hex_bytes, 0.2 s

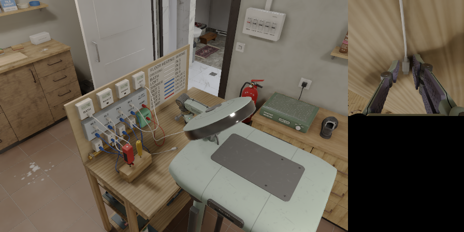R 123 1089 1274, 24 97 10, -37 0 93, 27. Base. Camera 1919, 1 62 79, 100 -1 0

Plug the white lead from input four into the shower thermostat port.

80880682B800800800FF1800800800
